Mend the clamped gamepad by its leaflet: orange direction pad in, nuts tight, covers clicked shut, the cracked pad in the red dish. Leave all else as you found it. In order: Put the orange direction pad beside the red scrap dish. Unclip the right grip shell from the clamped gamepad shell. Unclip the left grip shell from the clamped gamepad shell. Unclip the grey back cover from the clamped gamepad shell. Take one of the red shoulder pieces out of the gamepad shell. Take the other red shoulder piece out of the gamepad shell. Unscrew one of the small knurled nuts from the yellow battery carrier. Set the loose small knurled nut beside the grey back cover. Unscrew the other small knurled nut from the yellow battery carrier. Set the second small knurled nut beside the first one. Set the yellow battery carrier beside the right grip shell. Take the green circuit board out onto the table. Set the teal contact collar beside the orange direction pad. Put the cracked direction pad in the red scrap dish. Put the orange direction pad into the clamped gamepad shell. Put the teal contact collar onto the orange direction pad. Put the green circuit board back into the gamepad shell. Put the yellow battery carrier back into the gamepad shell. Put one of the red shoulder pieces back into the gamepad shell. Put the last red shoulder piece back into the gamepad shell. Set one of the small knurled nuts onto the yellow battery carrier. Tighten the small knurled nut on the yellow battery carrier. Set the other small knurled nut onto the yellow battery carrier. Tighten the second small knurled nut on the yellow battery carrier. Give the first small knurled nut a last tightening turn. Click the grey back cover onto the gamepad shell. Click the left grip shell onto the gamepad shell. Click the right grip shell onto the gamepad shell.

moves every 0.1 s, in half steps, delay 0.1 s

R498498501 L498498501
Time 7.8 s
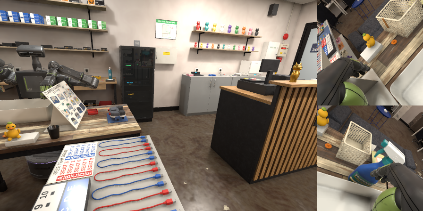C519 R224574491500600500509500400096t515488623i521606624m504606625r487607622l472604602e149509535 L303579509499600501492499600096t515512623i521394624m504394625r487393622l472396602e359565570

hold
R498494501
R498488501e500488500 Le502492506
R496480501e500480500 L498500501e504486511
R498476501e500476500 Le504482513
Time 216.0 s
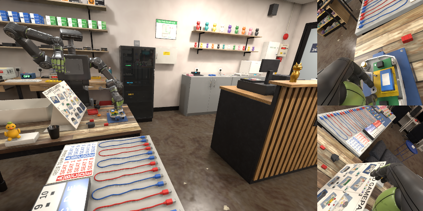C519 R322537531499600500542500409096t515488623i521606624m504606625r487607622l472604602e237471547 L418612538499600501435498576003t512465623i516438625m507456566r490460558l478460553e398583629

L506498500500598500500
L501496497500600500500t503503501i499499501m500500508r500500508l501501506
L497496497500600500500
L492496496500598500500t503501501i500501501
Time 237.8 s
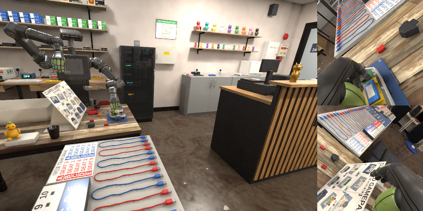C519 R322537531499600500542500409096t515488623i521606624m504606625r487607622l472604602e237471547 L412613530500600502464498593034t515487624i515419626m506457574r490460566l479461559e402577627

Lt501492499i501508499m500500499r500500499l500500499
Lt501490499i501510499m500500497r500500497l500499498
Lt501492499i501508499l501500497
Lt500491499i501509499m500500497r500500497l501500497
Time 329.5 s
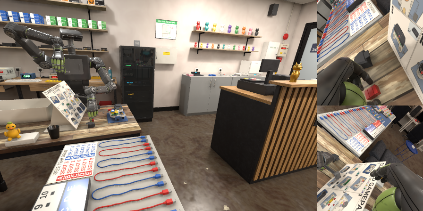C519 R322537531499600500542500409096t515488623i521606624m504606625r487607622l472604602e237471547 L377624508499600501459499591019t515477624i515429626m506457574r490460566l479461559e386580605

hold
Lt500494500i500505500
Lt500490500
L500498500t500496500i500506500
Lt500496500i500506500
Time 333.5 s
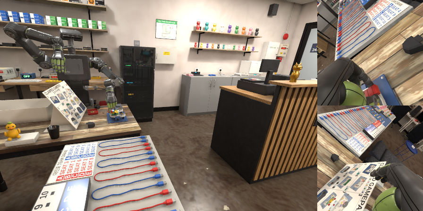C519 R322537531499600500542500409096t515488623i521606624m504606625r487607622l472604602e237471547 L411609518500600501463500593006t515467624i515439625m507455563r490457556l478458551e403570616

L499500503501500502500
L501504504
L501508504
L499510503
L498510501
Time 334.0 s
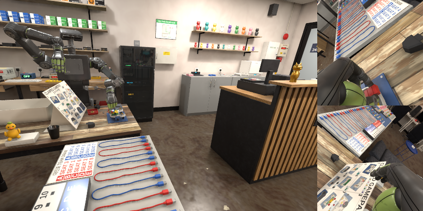C519 R322537531499600500542500409096t515488623i521606624m504606625r487607622l472604602e237471547 L411610518499600501463499593006t515467624i515439625m507455563r490457556l478458551e403571616

L498508501
L498508501
Lt501489497i502510497
L497500503t500496499i500503499
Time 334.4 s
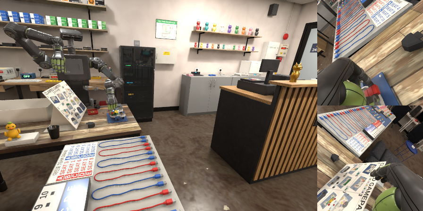C519 R322537531499600500542500409096t515488623i521606624m504606625r487607622l472604602e237471547 L411612518499600501463499593006t515467624i515439625m507455563r490457556l478458551e402571616

Lt500501500i500499500
Lt500504500i500497500
Lt500506500i500496500
Lt500510500i500492500m500501505r500502504l500502504
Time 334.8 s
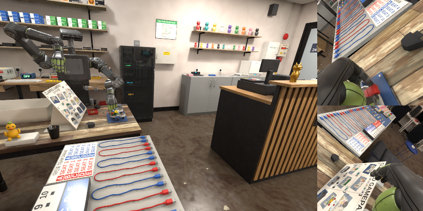C519 R322537531499600500542500409096t515488623i521606624m504606625r487607622l472604602e237471547 L411612518499600501463499593008t515468624i515436626m507455563r490457556l478458551e402572616

Lt500511500i500494500m500501506r500501504l500501503
Lt500510500i500497500m500500506r500502507l501502506
Lt500502500m500500506l500500503
Lt500499500m500500505r500500504l500500503
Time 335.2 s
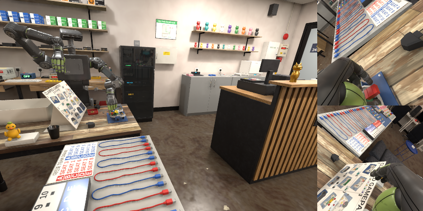C519 R322537531499600500542500409096t515488623i521606624m504606625r487607622l472604602e237471547 L411613519499600501463499593021t515479624i515429625m507456568r490459560l478460554e402572616

Lt500497500m500500502r500500502l500500502
L498488501m499500502r500500502
L498480501r500500502
L500472500r500500502l501500501
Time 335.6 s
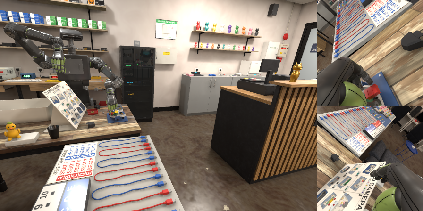C519 R322537531499600500542500409096t515488623i521606624m504606625r487607622l472604602e237471547 L411612519499600501463499593020t516477624i515429625m507456573r490459564l478460558e403571616

L498470501m500500501
L498478501
Ll500501501
hold
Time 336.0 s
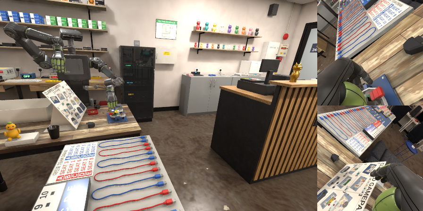C519 R322537531499600500542500409096t515488623i521606624m504606625r487607622l472604602e237471547 L411607518499600501463499593019t516477624i515429626m506457574r490459566l479460559e403570616

hold
L496484506500498500500
L492470513500496500500t500497500i500503500
L488470527500492500500i500505499r500500499
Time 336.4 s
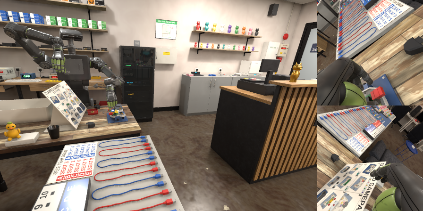C519 R322537531499600500542501409096t515488623i521606624m504606625r487607622l472604602e237471547 L411605519499600501462499593019t516477624i515429626m506457574r490460566l478461560e404570616

L481484542500490500500t499498500i499503500
L472498560500486500500t499496499i500505499m500500499l501500499
L466508573500482500500t500501500i500499500m500500501l501500500
L462514582502478499500t500500501i500499500m500500501
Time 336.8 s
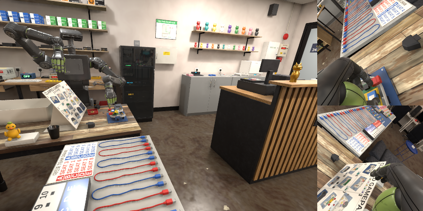C519 R322537531499600500542501409096t515488623i521606624m504606625r487607622l472604602e237471547 L406603529499600501454499589013t515473624i515434625m506457574r490460566l479461559e406571623

L460518587502478499500m500500501r500500501e508514561
L460522587500478500500e506512561
L459524586502478499500e500512557
L463526578502480499500
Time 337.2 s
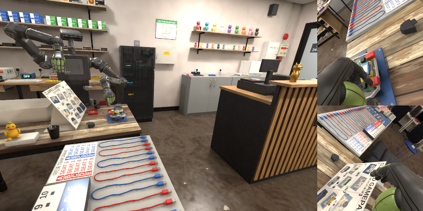C519 R322537531499600500542501409096t515488623i521606624m504606625r487607622l472604602e237471547 L398607548500600501440499580015t515474625i515432625m506457575r490460566l479461560e407574637

L469530565502484499500
L476536553503486501500
L480538541502490499500
L486540526500494500500
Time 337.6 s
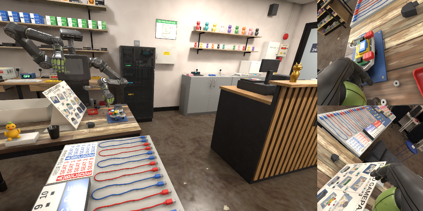C519 R322537531499600500542500409096t515488623i521606624m504606625r487607622l472604602e237471547 L392615561500600502431499572015t515474625i515432625m506457575r490460566l479461560e406577647

L492536515500496500500
L496522506
hold
L498498501
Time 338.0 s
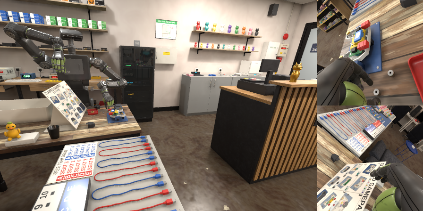C519 R322537531499600500542501409096t515488623i521606624m504606625r487607622l472604602e237471546 L391621564500600502429499571015t515474625i515432625m506457575r490460566l479461560e404579650

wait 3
L501502502
L501508502500498500500
L501514502
L498518501
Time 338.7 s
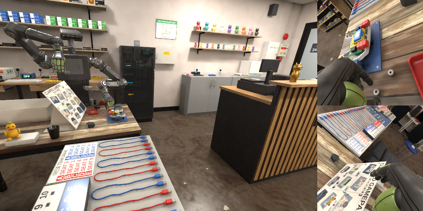C519 R322537531499600500542500409096t515488623i521606624m504606625r487607622l472604602e237471547 L391622564500600502429499570015t515474625i515432625m506457575r490460566l479461560e404579651

L498514501
L498506501
Lt500493499i500504500
hold
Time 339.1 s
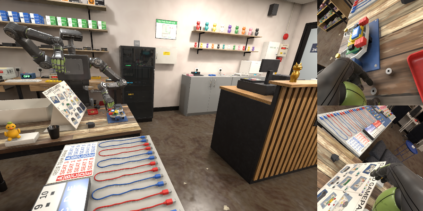C519 R322537531499600500542500409096t515488623i521606624m504606625r487607622l472604602e237471547 L391624564500600502429499570015t515474625i515432625m506457575r490460566l479461560e403580651

Li500505500
Lt500496500i500505500
Lt500497500i500505500
Lt500497500i500506500
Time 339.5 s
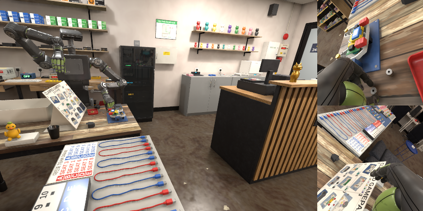C519 R322537531499600500542500409096t515488623i521606624m504606625r487607622l472604602e237471547 L392624563501600501429500570007t515467624i515435626m506457575r490460566l479461560e403580651

L496506506t500496500i501507499
Li501508499
Lt500497500i501509499
Lt501499499i501506498
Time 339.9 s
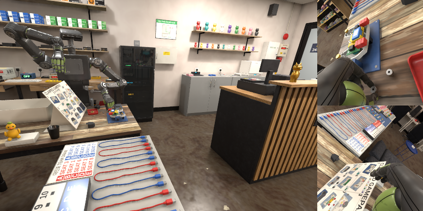C519 R322537531499600500542500409096t515488623i521606624m504606625r487607622l472604602e237471546 L392624563501600501429500570003t515464624i515437626m506457575r490460566l479461560e403580651

Lt501494498i502509497m500500498r500500498l500500499
Lt501490496i502512495m500500497r500500497l500500497
Ll501500497
Lt501490497m500500497r500500497
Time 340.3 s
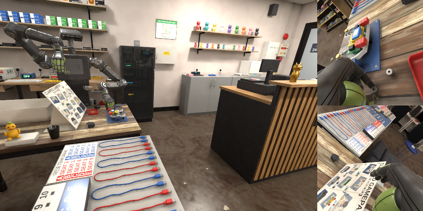C519 R322537531499600500542500409096t515488623i521606624m504606625r487607622l472604602e237471546 L392624563501600501429500570001t515464624i516440625m506457573r490460565l479461559e403580651

Li502510497m500500497r500500497l501499497
Lm500500497
Lm500500497r500500497
Lm500500497r500500497l500500498
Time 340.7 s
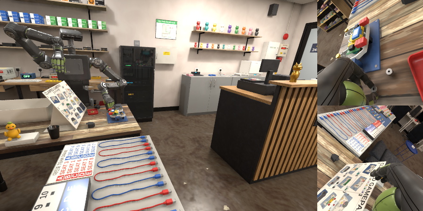C519 R322537531499600500542500409096t515488623i521606624m504606625r487607622l472604602e237471547 L392625563501600501428500570000t515463624i516440625m506456570r490460561l479460555e403580651

hold
L497496503i501511497m500500497r500499497l500500498
L497482503
L501464497m500500497l500499499
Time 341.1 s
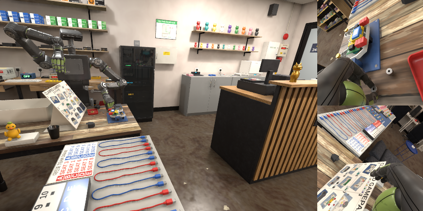C519 R322537531499600500542500409096t515488623i521606624m504606625r487607622l472604602e237471547 L391624564501600502429499570000t515463624i516440625m506456567r490460558l479460553e403580651

L507454489t501494498i501507498m500499498r499499499l500499499
L516454480t501497499i501504499m500499499r499498500l500499500e515484476
L525458468m500500501r500499501l500500501
L535464459m500500502r500500502l500500502
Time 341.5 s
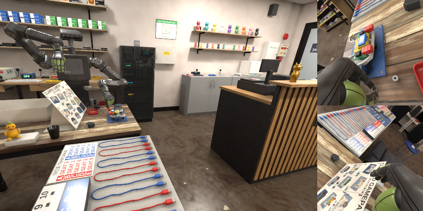C519 R322537531499600500542500409096t515488623i521606624m504606625r487607622l472604602e237471547 L393616561500600502429499570001t515464624i516440626m507455564r490458557l479459552e405578648

L541468452t500495499i500504499m500501503
L547472446
L552476436
L557478430
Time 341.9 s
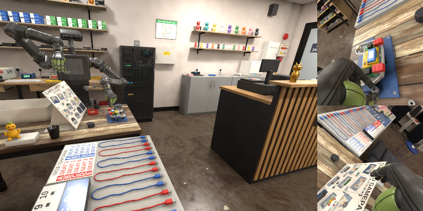C519 R322537531499600500542500409096t515488623i521606624m504606625r487607622l472604602e237471547 L403610551500600502429498570001t515464624i515440626m507456566r490458559l478459553e407576639

L558478430i501505498r500500501
L556482435t501494498i501506498
L547488444t501493498i501507498m500499499r500500499
L533500459t501492497i501508498m500499498r500499498l500500499
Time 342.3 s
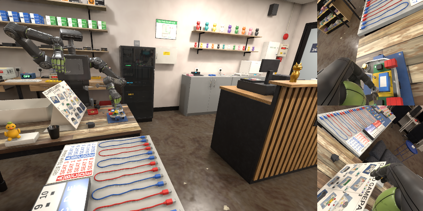C519 R322537531499600500542500409096t515488623i521606624m504606625r487607622l472604602e237471547 L416606536499600502429498570001t515464624i516440625m507456567r490458559l478459554e406573627

L519512475t501491497i501509497m500500497l500499498
L509514489t501492498i501508498m500500497r500499498
L501506497t501496499i501505499m500500499
Lt500497499m500500501r500500501l501501501
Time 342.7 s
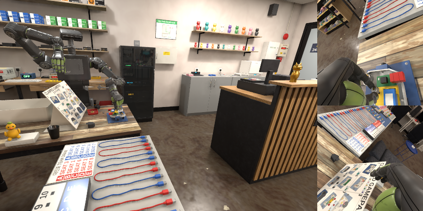C519 R322537531499600500542500409096t515488623i521606624m504606625r487607622l472604602e237471547 L421608530499600502429498570000t515463624i516440625m507456564r490457557l478458552e404572621

Lm500500503r500501502
Ll501501502
L499500504498502501500i500504499
L503504508496502501500
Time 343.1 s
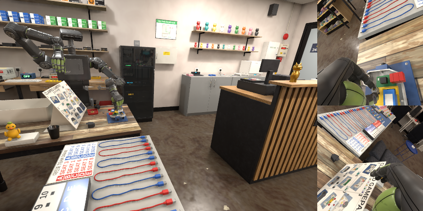C519 R322537531499600500542500409096t515488623i521606624m504606625r487607622l472604602e237471547 L421608530500600502429499570002t515464624i516440626m507456566r490458559l479459553e404572622

L503506508
L499508504
L498510501
L498510501
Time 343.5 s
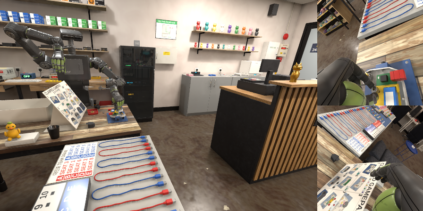C519 R322537531499600500542500409096t515488623i521606624m504606625r487607622l472604602e237471547 L422610531499600500429499571002t515464624i515440626m507456566r490458559l479459554e405573624

L498508501
L498504501
L496502501e503496501
Lt501495499i501505499m500500501r500500501
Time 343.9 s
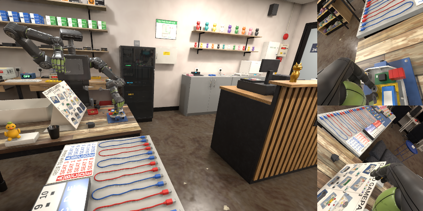C519 R322537531499600500542500409096t515488623i521606624m504606625r487607622l472604602e237471547 L422612530499600500429499571000t515463624i516440626m507456566r490458559l479459554e404574624

L498500501501500502500t501494498i501506498
Lt501493498i501507498m500500499r500500499l500500499
Lt502492498i501508498m500500498r500499498
L496500501500520500500t501496499i501504499m500500499r500500499
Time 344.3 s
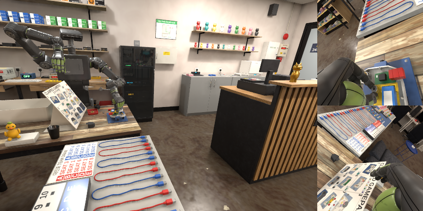C519 R322537531499600500542500409096t515488623i521606624m504606625r487607622l472604602e237471547 L422612531498600500429499570000t515463624i516441625m507456567r490458560l479459554e405573624

L497502499500558500500t500501500i500499500m500500501r500500501l500500501
L497502497500584500500i500499500
L497502497500590500500
L499500496500572500500t500501500i500499500
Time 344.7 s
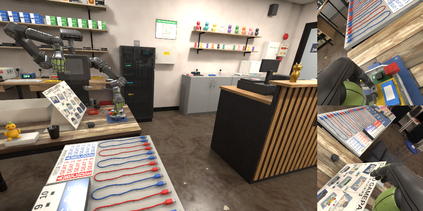C519 R322537531499600500542500409096t515488623i521606624m504606625r487607622l472604602e237471547 L422612530498600500458499591002t515464624i515439626m507456567r490458559l478459554e408570628

L495498497501538497500t500504500i500497500
L496498499501494497500t499506500i499496499m500500502r500501502l500500501e492512496
L499498503499442498500t500507500i500497499r500500502l500500502e469546496
L500496506500406500500t500503501i500501500r500500502
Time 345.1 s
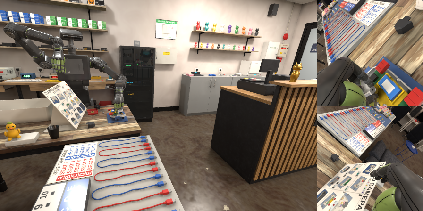C519 R322537531499600500542501409096t515488623i521606624m504606625r487607622l472604602e237471547 L422612529499600501485499599006t515467624i515436626m507456567r490458560l478459554e409568627

L497496505500392500500m499500502r500500502l500500502
L496494499499406498500t500497501i500504500m499501506r500501505l501501504
L495496497499448498500t501491498i501508498m499501505r500501503
L497496499499500498500t503477492i504521492m500500501r500501500l501501500
